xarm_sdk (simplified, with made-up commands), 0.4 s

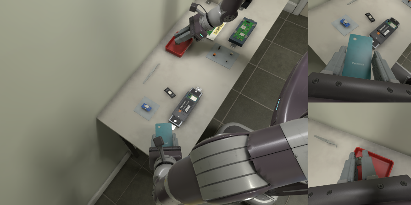R 577 -133 71, 67 43 -61, 54 -84 0, 15. L 396 285 98, 43 -63 -64, -83 -56 -1, 57. Base. Camera 282 444 836, 27 -32 -91, -85 -53 -6
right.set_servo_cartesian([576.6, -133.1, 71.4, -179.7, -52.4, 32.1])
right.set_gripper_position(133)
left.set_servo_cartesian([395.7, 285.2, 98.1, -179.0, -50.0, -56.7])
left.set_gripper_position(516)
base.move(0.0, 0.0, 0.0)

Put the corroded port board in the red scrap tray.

right.set_servo_cartesian([583.9, -144.1, 64.9, -179.8, -52.4, 31.8])
right.set_gripper_position(0)
left.set_servo_cartesian([395.8, 285.0, 98.0, -179.1, -50.0, -56.7])
left.set_gripper_position(426)
base.move(-0.1, 0.1, 0.0)
